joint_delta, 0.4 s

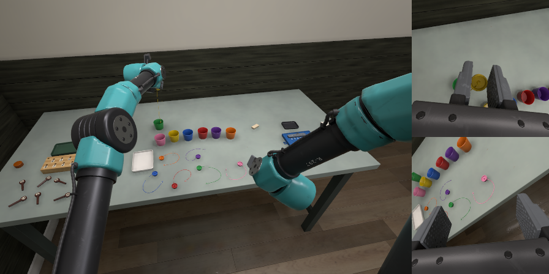R joints -9 17 145 31 -43 172, 477 -256 203, 83 -3 -55, -28 -88 -38, 94. L joints -11 64 38 -11 29 169, 972 119 277, 75 -28 -60, -35 -94 0, 24. Camera 54 -9 729, 75 -8 -66, -11 -99 0

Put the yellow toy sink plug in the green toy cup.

L514543411501500507492
